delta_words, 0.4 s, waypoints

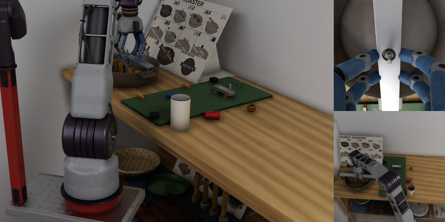R -123 561 1871, 0 100 2, 82 -1 57, 25, tips 18 -20 146, 18 21 146, -18 21 146, -18 -21 146. Camera 656, 1 38 92, 100 -2 0

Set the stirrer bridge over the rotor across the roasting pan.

R down 7 ccw 1 close 15t500528486i500459476m500459477r500541477
